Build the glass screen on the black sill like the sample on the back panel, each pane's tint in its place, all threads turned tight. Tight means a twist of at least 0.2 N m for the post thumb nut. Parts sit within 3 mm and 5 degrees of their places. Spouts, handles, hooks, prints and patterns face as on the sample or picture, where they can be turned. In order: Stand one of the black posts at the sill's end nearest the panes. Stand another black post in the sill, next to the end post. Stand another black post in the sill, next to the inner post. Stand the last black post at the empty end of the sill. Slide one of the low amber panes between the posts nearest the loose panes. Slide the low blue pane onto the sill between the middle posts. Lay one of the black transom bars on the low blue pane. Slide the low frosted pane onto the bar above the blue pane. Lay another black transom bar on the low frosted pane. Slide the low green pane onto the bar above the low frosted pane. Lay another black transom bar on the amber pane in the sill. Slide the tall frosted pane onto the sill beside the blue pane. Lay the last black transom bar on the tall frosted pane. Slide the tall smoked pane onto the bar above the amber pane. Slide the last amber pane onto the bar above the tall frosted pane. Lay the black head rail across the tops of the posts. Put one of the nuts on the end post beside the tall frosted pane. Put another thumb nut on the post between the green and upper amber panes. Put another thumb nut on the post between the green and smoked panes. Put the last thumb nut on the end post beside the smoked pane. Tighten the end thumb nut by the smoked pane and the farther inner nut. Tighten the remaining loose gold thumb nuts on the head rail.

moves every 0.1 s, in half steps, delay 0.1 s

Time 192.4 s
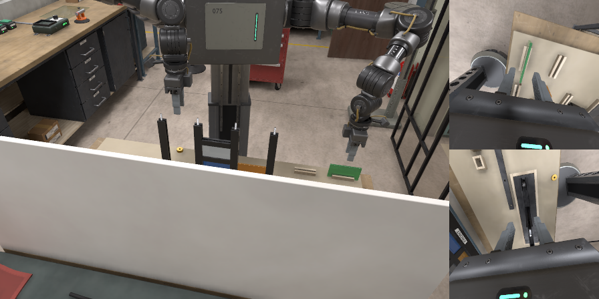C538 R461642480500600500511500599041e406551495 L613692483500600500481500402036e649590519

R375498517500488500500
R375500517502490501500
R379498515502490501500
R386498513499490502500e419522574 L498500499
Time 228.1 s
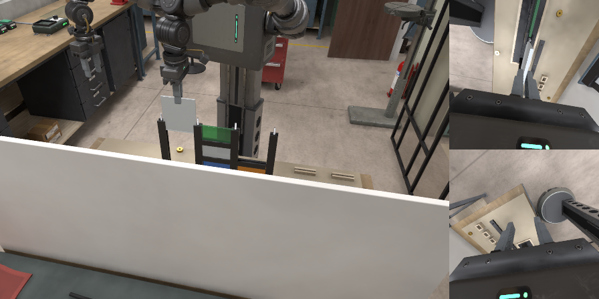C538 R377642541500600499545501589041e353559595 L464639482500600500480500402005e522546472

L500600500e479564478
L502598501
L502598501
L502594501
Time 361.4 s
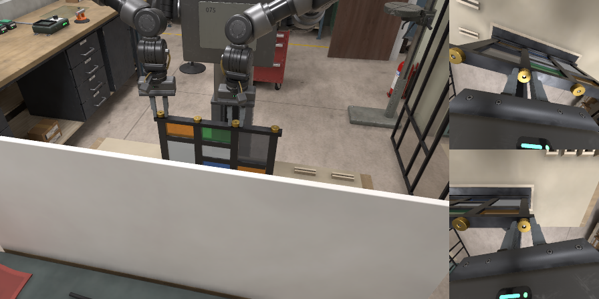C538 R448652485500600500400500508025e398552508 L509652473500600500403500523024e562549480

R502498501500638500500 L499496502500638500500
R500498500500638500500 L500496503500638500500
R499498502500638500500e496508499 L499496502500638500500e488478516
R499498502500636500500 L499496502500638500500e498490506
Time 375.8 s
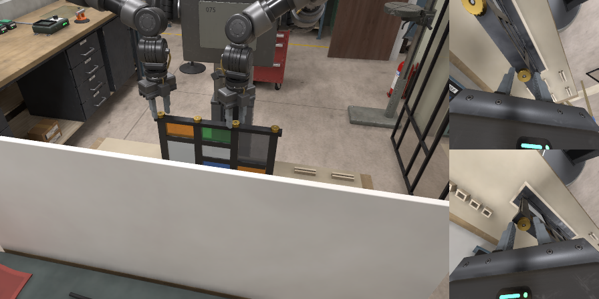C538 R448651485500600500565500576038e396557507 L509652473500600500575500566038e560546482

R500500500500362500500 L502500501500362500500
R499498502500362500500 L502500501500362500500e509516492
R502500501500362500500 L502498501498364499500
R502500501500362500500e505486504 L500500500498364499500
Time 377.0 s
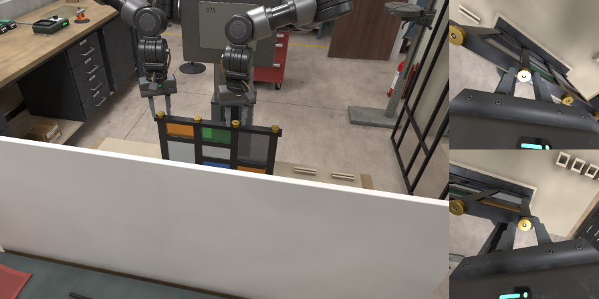C538 R448651485500600500408500460038e399551508 L509652473500600500404500473038e566558476

R500500500500362500500 L502498501500362500500
R499500502500362500500 L500500500500362500500e499496502
R500500500500362500500 L500500500501362498500
R500500500500364500500e509486505 L499500502501364498500e497500500
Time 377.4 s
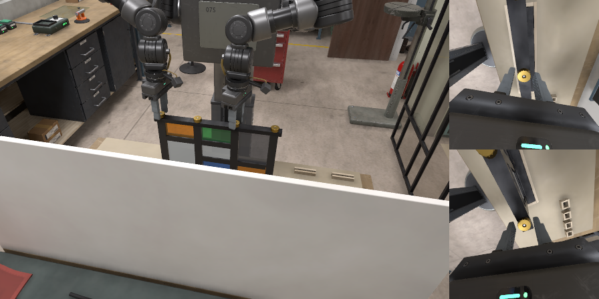C538 R448651485500600500475500403038e401549509 L509652473500600500461500408038e567561475

R499498502500364500500 L499500502500364500500e500502500
R502498501500364500500 L500500500500364500500e500492503
R502500501500370500462 L502498501500370500462
R500500500500406500500 L502498501500406500500
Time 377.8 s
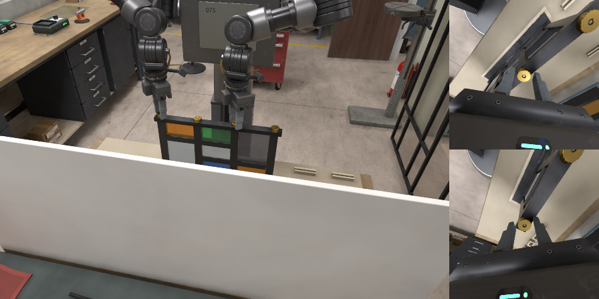C538 R448651485500600500560500420038e402546510 L509652473500600500548500412038e566560476

R498500499502446501500 L500500500500446500500
hold
R500500500500494500500 L500500500500494500500
hold
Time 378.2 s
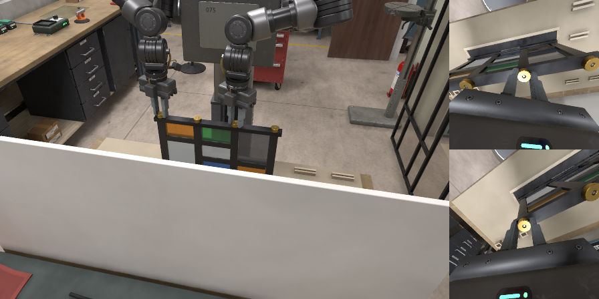C538 R448651485500600500589500454025e403546510 L509651473500600500581500442025e567561475

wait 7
R500502500
hold
hold
R500502500500546500500 L500500500500546500500
R500502500500592500500e497506498 L500500500500592500500e495484506
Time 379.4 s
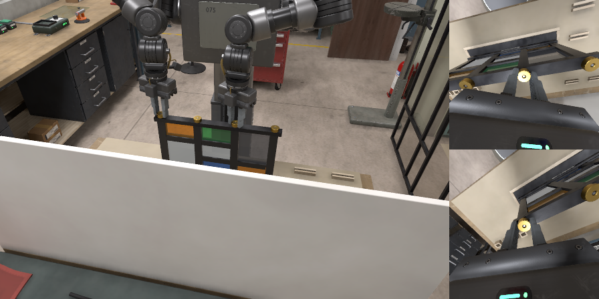C538 R448651485500600500589500455025e403546510 L509651473500600500581500442024e567561475

R498502499500622500500 L500500500500622500500
R498502499500626500500 L500500500500624500500
R497502500500626500500e491510498 L500500500500624500500e494480508
R497502500500626500500 L500500500500626500500
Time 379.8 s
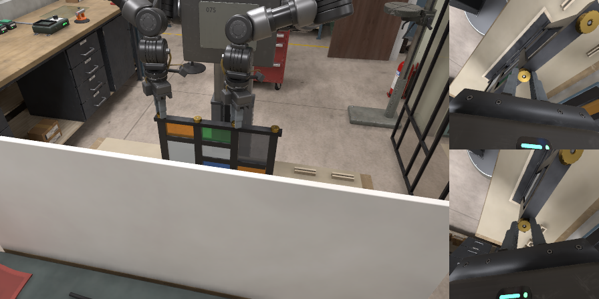C538 R448651485500600500542500409025e402548509 L509651473500600500527500404024e566558476

R499502502500626500500 L500500500500626500500
R499502502500628500500e491510498 L500500500500628500500e491480508
R499500502500626500500 L500500500500626500500
R499500502500628500500 L500500500500626500500
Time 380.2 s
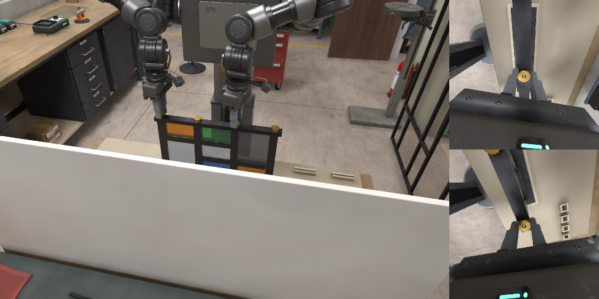C538 R448651485500600500461500408025e400549509 L509651473500600500448500415024e565555478

R499500502500626500500e494510498 L499500502500626500500e489480511
R499500502500628500500 L500500500500628500500
R500500503500626500500 L500500500500626500500
R500500503500626500500e494510498 L500500500500624500500
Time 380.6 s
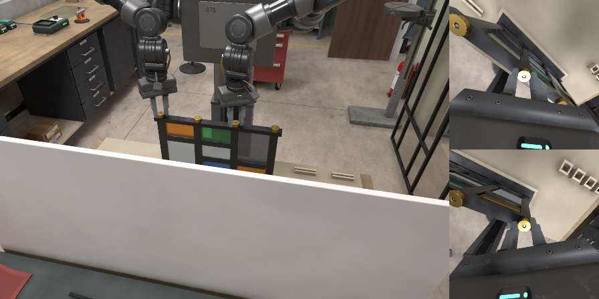C538 R448651485500600500406500467025e399551509 L509652473500600500402500481024e563551480

R500500503500626500500 L500500500500626500500e487478513
R502500501500626500500 L502500501500626500500
R502500501500626500500e497508498 L502500501500626500500
R502500501500626500500 L502500501500626500500
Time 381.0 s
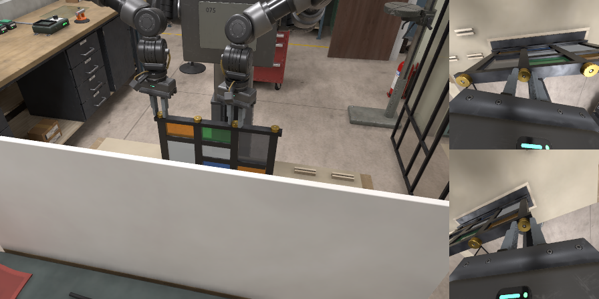C538 R447651485500600500412500547025e398553508 L509652473500600500419500559024e561547482

R502500501500626500500 L502500501500626500500
R502500501500628500500e495510496 L502500501500628500500
R500500500500626500500 L500500500500628500500e499494502
R500500500500628500500 L500500500500628500500
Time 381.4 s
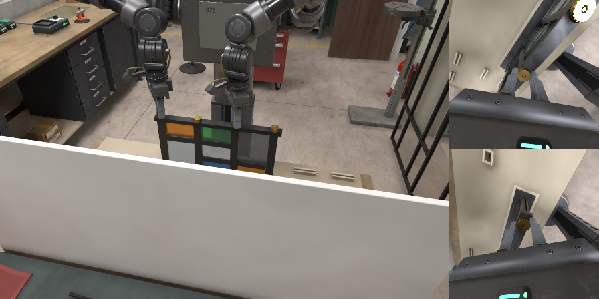C538 R448651485500600500473500596026e397555508 L509652473501600500488500599026e559544484

R500500500500628500500e496508499 L500500500502626501500e507504498
R500500500500622500500 L500498500500622500500e506502499
R500500500500590500500 L500498500500590500500
R501500498498552499500 L499498502500552500500
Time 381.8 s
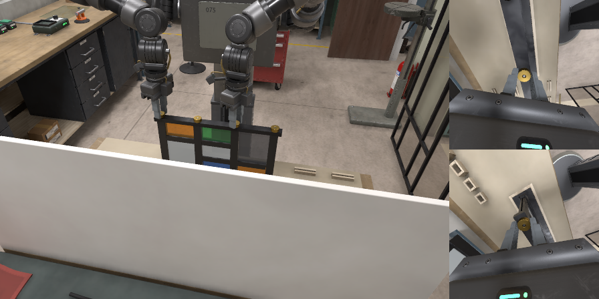C538 R448651485500600500553500585025e397557507 L509652473500600500565500576025e559544483

R500500500498528499500 L499500502500526500500
R500500500500516500500 L499500502500516500500
R500500500500512500500 L500500500500512500500
R500500500500510500500 L500500500500512500500
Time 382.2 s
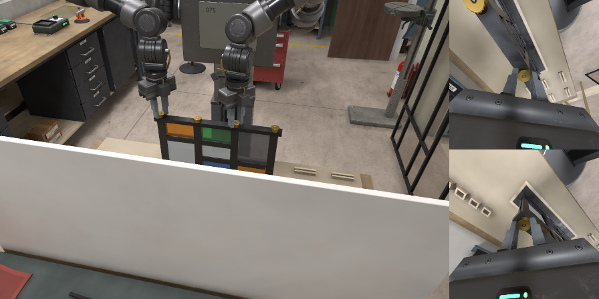C538 R448651485500600500572500569025e396557507 L509652473500600500581500558025e559544484

hold
hold
hold
R500500500500518500500
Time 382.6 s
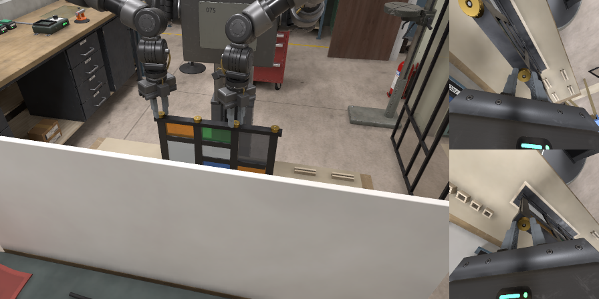C538 R448651485500600500575500566025e396558507 L509652473500600500584500554025e559544484

R500500500500532500500
R500500500500534500500
R500500500500522500500
hold
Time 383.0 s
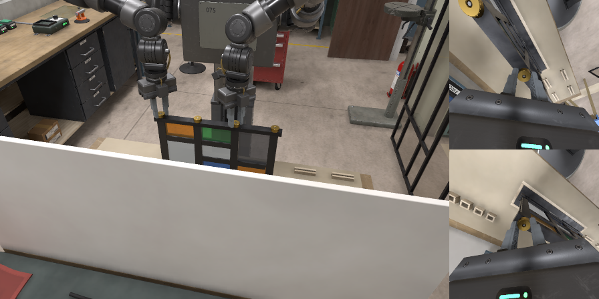C538 R448651485500600500584500554025e396558507 L509652473500600500584500554025e559544484

R500500500500504500500
hold
hold
R502500501500518500500
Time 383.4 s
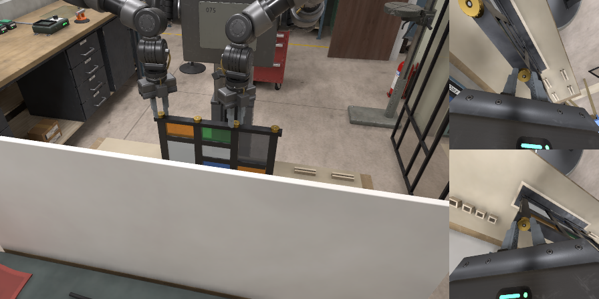C538 R448651485500600500586500550025e396558507 L509652473500600500584500554025e559544484

R502500501500532500500
R500500500500532500500e503496500
R500500500500524500500
hold
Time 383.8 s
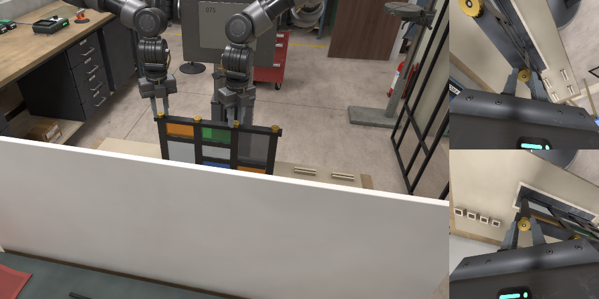C538 R448651485500600500593500536025e396558507 L509652473500600500584500554025e559544484

hold
hold
R500500503500502500513 L500500500500500500513
hold
hold
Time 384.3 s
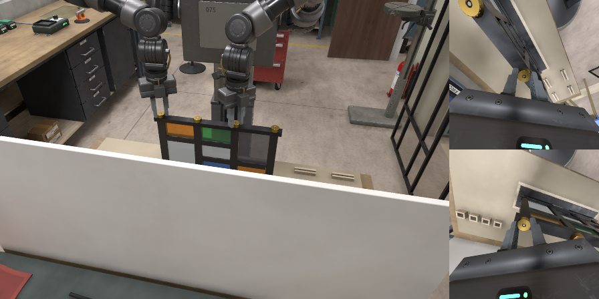C538 R448651485500600500594500533026e396558507 L509652473500600500584500554025e559544484

R500500500
R500492500 L502492501
R500478500 L502478501
R498456506 L506456505
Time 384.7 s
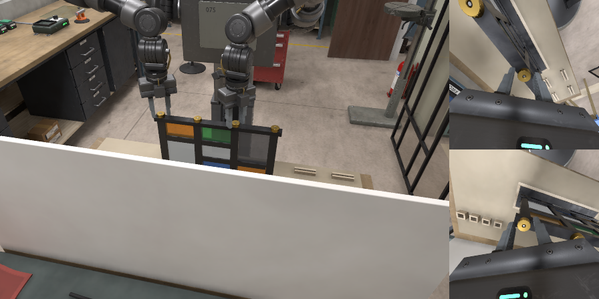C538 R448651485500600500595500532038e396558507 L509651473500600500584500554038e559544484

R492438519 L515436514
R485426539 L529426531
R473426560 L547428547
R469434572500500500522 L557434554500500500522
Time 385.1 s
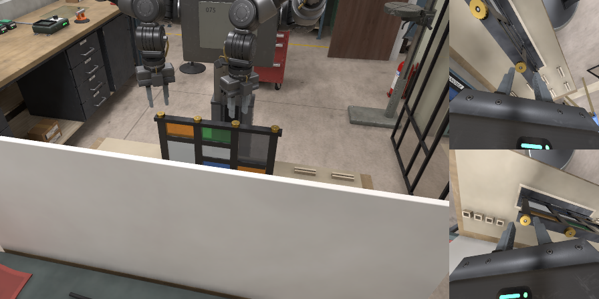C538 R446641488500600500595500532038e393551512 L512641475500600500584500554038e564537488

R468444574e458458564 L558442556e567450544
R472456562 L548456545e555460540
R478468544 L537470534
R488482526e489478530 L522482520
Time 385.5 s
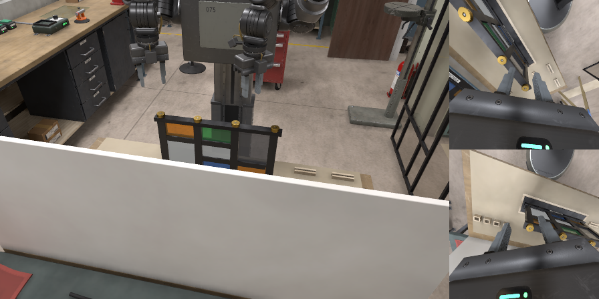C538 R441630501500600499595500532060e385543524 L522630485500600499584501554038e576527496

R494492511 L509492507
hold
hold
hold
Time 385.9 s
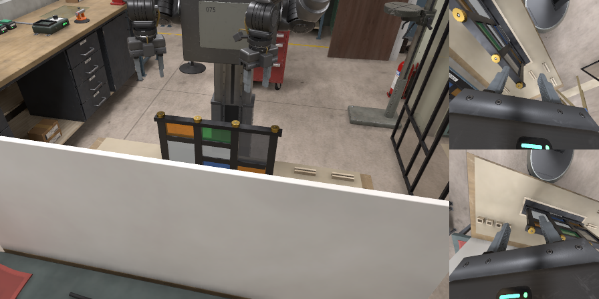C538 R439627505500600499595500532060e384540528 L525627488500600499584500554060e579525498

hold
hold
hold
hold
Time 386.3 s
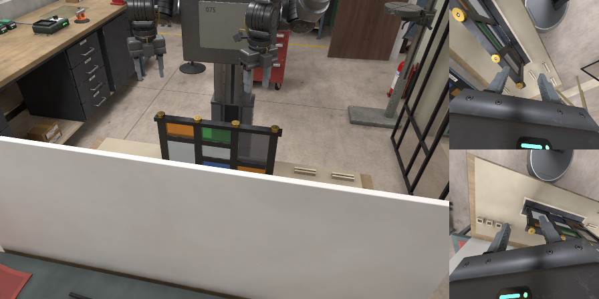C538 R439627505500600500595500532060e384540528 L525627487500600500584500554060e579525498

hold
hold
hold
hold
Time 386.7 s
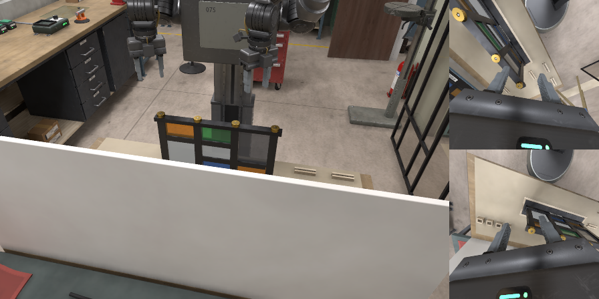C538 R439627505500600500595500532060e384540528 L525627487500600500584500554060e579525498

hold
hold
hold
hold
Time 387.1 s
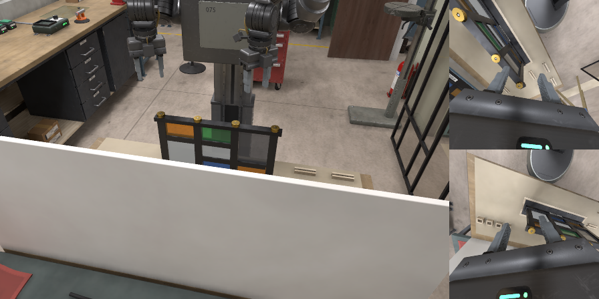C538 R439627505500600500595500532060e384540528 L525627487500600500584500554060e579525498

done
